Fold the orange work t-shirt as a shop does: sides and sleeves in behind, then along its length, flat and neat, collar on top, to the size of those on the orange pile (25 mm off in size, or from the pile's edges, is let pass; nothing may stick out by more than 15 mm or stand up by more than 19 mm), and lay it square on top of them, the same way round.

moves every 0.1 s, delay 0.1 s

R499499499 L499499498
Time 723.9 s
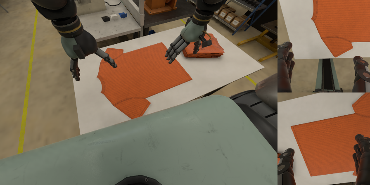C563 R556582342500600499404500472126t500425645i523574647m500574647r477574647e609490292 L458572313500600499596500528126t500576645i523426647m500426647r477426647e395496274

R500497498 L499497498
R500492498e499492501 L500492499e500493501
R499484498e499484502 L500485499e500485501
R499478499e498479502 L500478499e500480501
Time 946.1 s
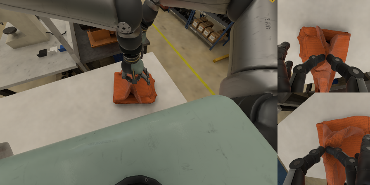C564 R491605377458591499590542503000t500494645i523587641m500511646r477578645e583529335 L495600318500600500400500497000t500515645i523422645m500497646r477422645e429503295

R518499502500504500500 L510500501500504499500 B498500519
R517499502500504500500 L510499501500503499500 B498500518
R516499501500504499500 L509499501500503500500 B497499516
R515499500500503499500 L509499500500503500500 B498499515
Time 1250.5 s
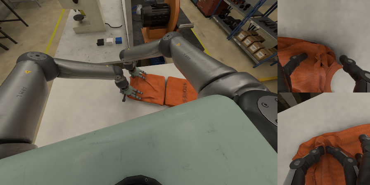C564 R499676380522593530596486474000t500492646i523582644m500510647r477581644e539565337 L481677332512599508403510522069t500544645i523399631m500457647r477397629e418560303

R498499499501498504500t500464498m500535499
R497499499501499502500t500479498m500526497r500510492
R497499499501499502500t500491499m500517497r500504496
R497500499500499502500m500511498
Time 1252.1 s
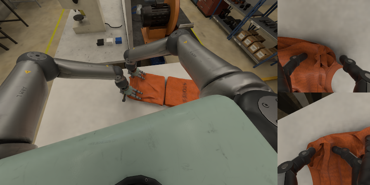C564 R494676381510594533597498478034t500473644i523588640m500525645r477589640e544564338 L481677332512599508403509522069t500544645i523399631m500457647r477397629e418560303

R497499500t500500501i500506496r500506496
R497499500i500505496r500506496
R496499499i500506495r500505496
R497499499t500497500i500507494m500501500r500508493
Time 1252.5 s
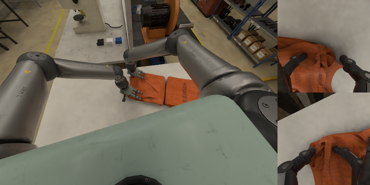C564 R493676382509594533598499479036t500473645i523595636m500527646r477595636e544564338 L481677332511599508403509522069t500544645i523399631m500457647r477397629e418560303

R497499500t500493500i500506495m500506500r500507494
R498499500t500490500m500509500
R498501500500501499500t500489500m500510500 L500500499
R499503500499502496500t500488500m500511500 L499502499500500499500
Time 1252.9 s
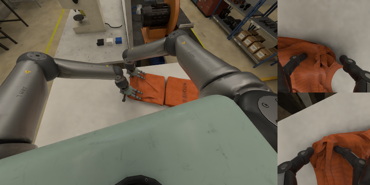C564 R491676382509594533598498478048t500467645i523603629m500533646r477602629e541565338 L481677332512599508403509522069t500544645i523399631m500457647r477397629e418560303

R499504499499502494500t500489500m500510500 L499503499
R499504499499502494500m500509500 L499503499
R500503499m500507500 L500502499
R501501499500501498500m500506500
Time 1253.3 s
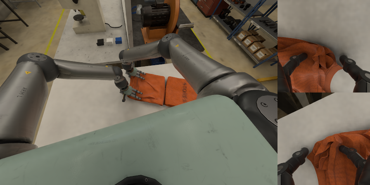C564 R491678382516594531597492476067t500457645i523603629m500542646r477602629e535567336 L481678332513599508403511522069t500544645i523399631m500457647r477397629e418561303

hold
hold
hold
Rm500501500
hold
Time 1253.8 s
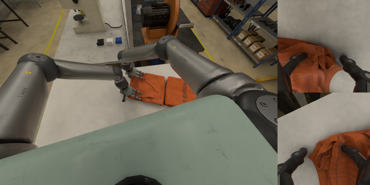C564 R491678382518593531596490475073t500455645i523603629m500546646r477602629e533568335 L481678332513599508403511522070t500544645i523399631m500457647r477397629e418561303

L500500499
R501499499t500504500m500497500 L501500499500500499500t500496500m500504500
R502499499500500499500t500505500m500495500 L502500498t500495500m500505500
R503499499m500495500 L503499498500501499500m500505500
R503499498500501499500t500505500m500495500 L503500498500501498500t500495500m500505500
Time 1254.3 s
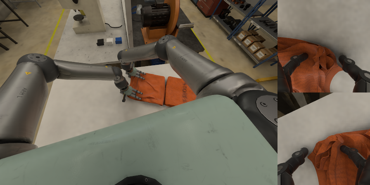C564 R492678382519593531596489475066t500458645i523603629m500542646r477602629e533568335 L482678332514599508403512522063t500541645i523399631m500460646r477397629e417562303

R504499498500501499500t500505500m500495500 L503500499t500495500m500505500
R503499498499500499500t500505500m500495500 L503500498499500499500t500495500m500505500
R503499498499500498500t500505500m500495500 L504500498499500498500t500495500m500505500
R503499498t500505500m500495500 L504500499t500495500m500505500
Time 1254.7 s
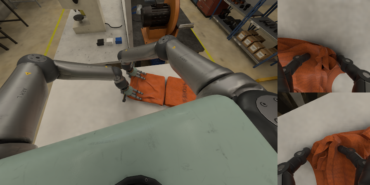C564 R493678382521593530596486474056t500463645i523603629m500536646r477602629e532568335 L483678332516598507404514523054t500537645i523399631m500465646r477397629e416562302

R503500498500501499500t500505500m500495500 L503500499500500498500t500495500m500505500
R504500499500501498500t500505500m500496500 L504500498500500498500t500495500m500505500
R504500498t500505500m500496500 L504500498500500498500t500495500m500505500
R504500498500501498500t500505500m500496500 L503500499500500497500t500495500m500505500
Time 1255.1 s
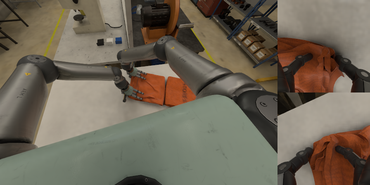C563 R494678382523593530595485474047t500467645i523603629m500532646r477602629e532568335 L484678331518598507404516523045t500533645i523399631m500470646r477397629e416562302

R504500498499501498500t500505500m500496500 L503500499499500497500t500495500m500505500
R503500498499501497500t500505500m500496500 L504500499499500497500t500495500m500505500
R504500498499501497500t500505500m500496501 L504501499499500496500t500495500m500505500
R504500498500501497500t500505500m500496501 L504501498499501496500t500495500m500505500
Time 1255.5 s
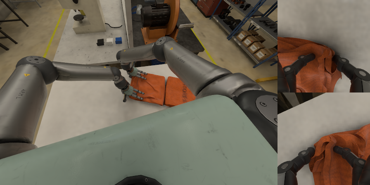C563 R496678382527592528594481472037t500472645i523603629m500527646r477602629e529568334 L485678331523597505405521523034t500527645i523399631m500475646r477397629e415564302

R504500498500501496500t500505500m500496500 L503501498499501496500t500495500m500505500
R504500498499501496500t500505500m500495500 L503501498499500495500t500495500m500505500
R504501498499502495500t500505500m500495500 L503501499499500494500t500495500m500505500
R504501498499502494500t500505500m500495500 L504501498499501493500t500496500m500505500
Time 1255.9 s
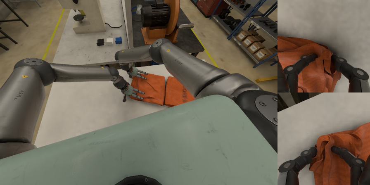C563 R497678381532591527593476471028t500477645i523603629m500523647r477602629e527569333 L486678331528596504406527523025t500523645i523399631m500480647r477397629e413564301

R504501498499502494500t500504500m500495500 L504500498499501494500t500496500m500505500
R504501498499502495500t500504500m500495500 L503500499499500496500t500496501m500505500
R504500498t500504501m500495500 Lm500505500
R504500498499501498500m500494500 L502500499500500499500t500496501m500506500
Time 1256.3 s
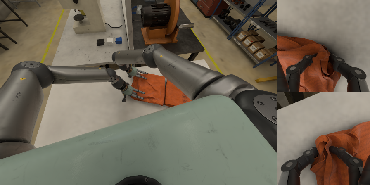C563 R498678381539589525590469469019t500482644i523603629m500518647r477602629e520572329 L488678331535594502409533523016t500518645i523399631m500484647r477397629e410566299

R504500498t500504500m500494499 Lt500495500m500506500
R503500497500500500500t500505500m500493499 L502500499t500494500m500506500
Rt500506500m500493499 Lt500494499m500507499
Lt500494500m500508499
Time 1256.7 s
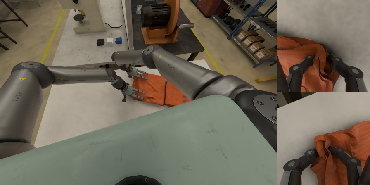C563 R499678381540588524589468468013t500484645i523603629m500515647r477602629e519573328 L488678331535594502409534524009t500515646i523399631m500488648r477397629e410566299

Rt500504498m500493497 Lt500493499m500506498
Rt500511495i500497502m500482492r500496504 Lt500495498i500499499m500509496
Rt500517492i500494505m500473487r500494505 Lt500488495i500501501m500520491r500503502
Rt500518491i500494505m500472486r500494505 Lt500482491i500504504m500528485r500506505
Rt500517492i500494505r500494505 Lt500481491i500507506m500530484r500506505
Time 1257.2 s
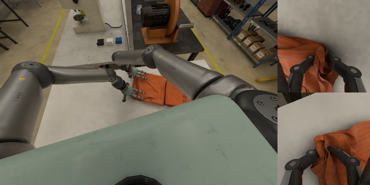C563 R499678381540588524589468468007t500488645i523599632m500513646r477598633e519573328 L488678331535594502409534523004t500513646i523400631m500490648r477399631e410566299

R501500499i500494505r500494505 Li500508506r500506505
Ri500493505r500493505 Lr500506505
Ri500493505 Li500506504r500507505
Ri500496503 Li500506504r500507505
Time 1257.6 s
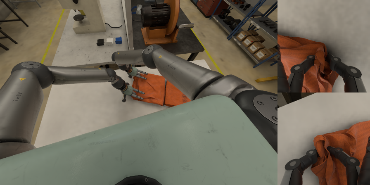C563 R499678381540588524589468468007t500488644i523593637m500512646r477593638e519573328 L488678331535594502409534523004t500512646i523408637m500491647r477405636e410566299

Ri500496502r500496503 Li500506504
Ri500499501r500495503 Li500505503r500505503
Rr500496502 Lr500503501
Ri500498501r500499500 Lr500502501
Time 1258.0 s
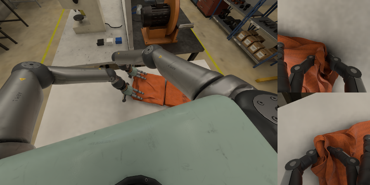C563 R499678381540588524589468468007t500488644i523587641m500512646r477587641e519573328 L488678331535594502409534523004t500512646i523414642m500491647r477412641e410566299

Ri500499500r500498501 Li500502501r500503502
Rr500496502 Li500502501r500505502
Ri500498501 Li500502501r500503502
Ri500495502 Li500502501r500502501
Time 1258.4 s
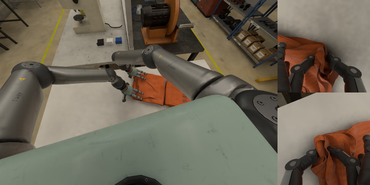C563 R499678381540588524589468468007t500488644i523586641m500513646r477583643e519573328 L488678331535594502409534523004t500512646i523417643m500491647r477418643e410566299

Ri500495503r500498501 Lr500502501
Ri500496502r500498501 Li500502501r500501500
Ri500496502 Lr500501500
Ri500498501 Lr500501500
Ri500498501r500499500 Lr500502501
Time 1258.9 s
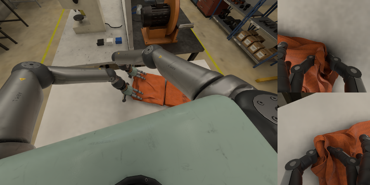C563 R499678381540588524589468468007t500488644i523580645m500513646r477580645e519573328 L488678331535594502409534523004t500512646i523419644m500491647r477420644e410566299

Li500501500r500503501
R501498499r500499500 L500498499
R501494499500499502500r500499500 L500494499i500501500e501494502
R502490499501499503500 L501490500500500501500i500502501
R502488499501499503500 L502487499
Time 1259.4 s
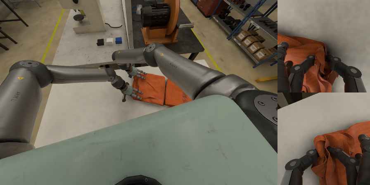C563 R499676381539589525590469469006t500488644i523579645m500512646r477578645e521571329 L488676331535594502409534523004t500512646i523420644m500491647r477423645e410565299

R502485499500499503500 L502485499501500502500
R502483499499499504500 L501484499
R502482499499499504500 L502484499500500501500
R503484499499499504500 L502485498499500502500
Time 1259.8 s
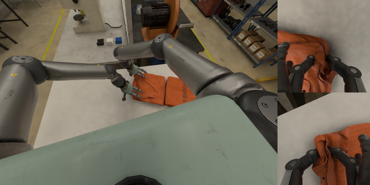C564 R499670381533591525592475471006t500488644i523579645m500512646r477578645e530564335 L488669331533594503408532523003t500512646i523422645m500491647r477423645e409560300

R503484499498499504500 L503485498499500502500
R503485499498499504500 L503485499
R503486498498499503500 L503486498500500501500
R503487498498499503500 L502488498500500502500
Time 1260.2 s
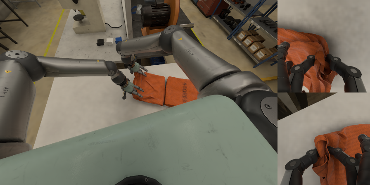C564 R500664380528593523594479473006t500488644i523579645m500512646r477578645e536560337 L489664330531595502407530523003t500512646i523422645m500491647r477423645e409557300

R502490498 L502491499
hold
R501498499
hold
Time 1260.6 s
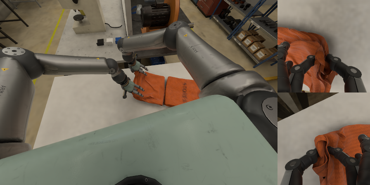C564 R501661380526594522594480474006t500488644i523579645m500512646r477578645e540557339 L490661330530595502407529523003t500512646i523422645m500491647r477423645e410555301

hold
L500499498
hold
hold
hold
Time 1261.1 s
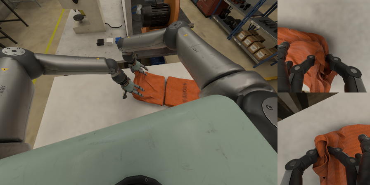C564 R501661380526594522594480474006t500488644i523579645m500511646r477578645e540557339 L490661330530595502407529523003t500512646i523422645m500491647r477423645e410555301

hold
hold
L500499499
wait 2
R501493499499500501500 L501493499
R502486498499499502500 L503487498500500501500e503490502
R504482498499499503500e512487503 L504483498e505486504
R505482498499499504500e513481503 L504482498499500502500
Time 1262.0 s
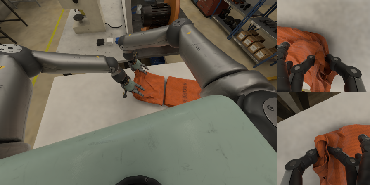C564 R501658380524595521595482475006t500488644i523579645m500511646r477578645e542555339 L491658330529596502407528523003t500512646i523422645m500491647r477423645e411552301

R506480499498499504500e512479503 L505481498499499502500
R507479498498500503500e513482502 L506480497499500502500
R507479497498500503500 L506479497
R508478497498499503500 L508478497499500502500
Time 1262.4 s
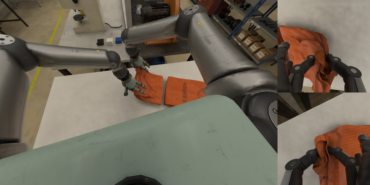C564 R504649380518596519596487476005t500488644i523579645m500511646r477578645e551545341 L493649329527596501406526523003t500512646i523422645m500491647r477423645e413545302

R509478497498499504500 L509478497
R511477497497499504500e520482499 L511478497499500502500
R512477496497499503500e517479498 L512478496
R512478496498500503500e519482497 L512478496499500501500
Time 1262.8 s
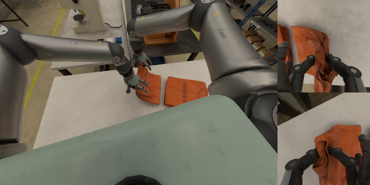C564 R508640379513598516597491477005t500488644i523579645m500511646r477578645e558539340 L497640329524597500405524522003t500512646i523422645m500491647r477423645e416541303

R514478496498500503500e520487497 L512479496499500502500
R514478496497499504500e520486496 L514479496
R514480496497499504500e518480494 L514480496499500501500
R515481496498500503500m500475487 L514481495499500501500
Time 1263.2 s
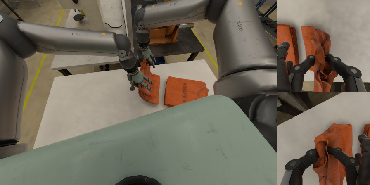C564 R514630377507599512598496478005t500488644i523579645m500511646r477578645e570529338 L504630327522597498405522522003t500512646i523422645m500491647r477423645e422534304

R514481496498500503500 L513481495499500501500
R514482496498500503500 L514482495
R515483496499500502500 L514484496499500501500
R515484495499499502500 L514485496
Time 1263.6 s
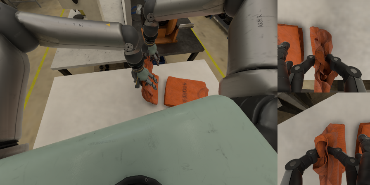C564 R520624376503599510598499478005t500488645i523579645m500511646r477578645e577526336 L509624326521598497405521521003t500512646i523422645m500491647r477423645e426531305

R514485495498499503500 L513486496
R512487496498500503500 L513487495499500500500
R511488497499500502500 L511488496
R510490496499500501500 L510490496499500501500
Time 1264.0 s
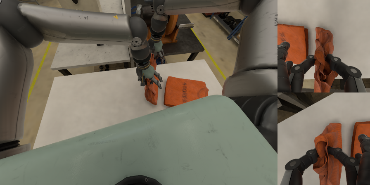C564 R526618375499600508598503479005t500488645i523579645m500511646r477578645e586524332 L515618325520598496405521521003t500512646i523422645m500491647r477423645e432528305

R506494497499500501500 L506494497
hold
hold
hold
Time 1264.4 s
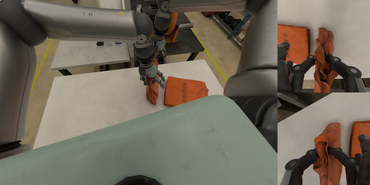C564 R528616375497600507598504479005t500488645i523579645m500511646r477578645e589523331 L517616324520598495404520521003t500512646i523422645m500491647r477423645e435526305

hold
R500498498 L499499498
R499498498 L498499498
hold
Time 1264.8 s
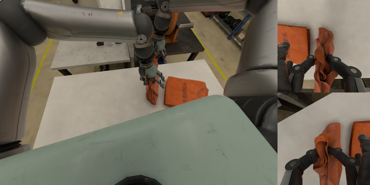C564 R528616374498600507598504479005t500488645i523579645m500511646r477578645e589523331 L517616324520598495404520521003t500512646i523422645m500491647r477423645e435527305

L498499498
hold
hold
hold
hold
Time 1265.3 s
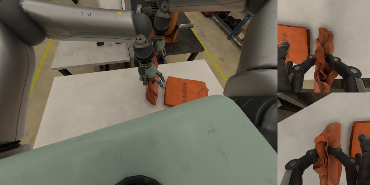C564 R528616374498600507598504479005t500488645i523579645m500511646r477578645e589523331 L517616324520598495404520521003t500512646i523422645m500491647r477423645e434527305

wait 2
R500494498 L500495498
R501490498500500501500 L500491498
R501488498499500502500 L500488497
R501488498 L501487497
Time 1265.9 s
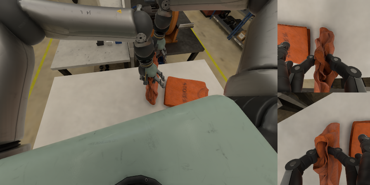C564 R528614374497600507598505479005t500488645i523579645m500511646r477578645e591522330 L517614324520598495404520521003t500512646i523422645m500491647r477423645e435525305

R501486499499500501500e499492498 L501487498
R501486499499499502500e500490497 L501488498
R500488499e499490497 L500488498
R500490498499500501500e499492497 L500490498
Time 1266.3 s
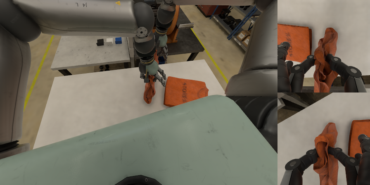C564 R529609374494600505598507479005t500488645i523579645m500511646r477578645e591519328 L518609324520598495404520521003t500512646i523422645m500491647r477423645e435522304

R500494498 L500494498
R500497499
hold
hold
